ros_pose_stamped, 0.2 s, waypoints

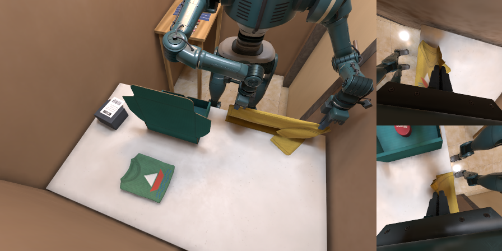R 364 -7 151, -7 -10 -99, -99 10 5, 3. L 390 351 149, 19 2 -98, 98 -10 18, 4. Base. Camera 878 -81 832, -47 -16 -87, -24 97 -4
right_pose: {position: {x: 0.3640, y: -0.0075, z: 0.1511}, orientation: {x: 0.670, y: -0.740, z: 0.016, w: 0.059}}
right_gripper: {position: 0.0033}
left_pose: {position: {x: 0.3898, y: 0.3508, z: 0.1489}, orientation: {x: 0.736, y: 0.670, z: 0.074, w: 0.057}}
left_gripper: {position: 0.0036}
base: {forward: 0.0000, left: 0.0000, turn_left: 0.000}

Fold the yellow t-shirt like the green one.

right_pose: {position: {x: 0.3692, y: -0.0087, z: 0.1493}, orientation: {x: 0.670, y: -0.739, z: 0.009, w: 0.067}}
right_gripper: {position: 0.0000}
left_pose: {position: {x: 0.3954, y: 0.3500, z: 0.1470}, orientation: {x: 0.737, y: 0.671, z: 0.070, w: 0.050}}
left_gripper: {position: 0.0000}
base: {forward: 0.0002, left: -0.0001, turn_left: 0.000}
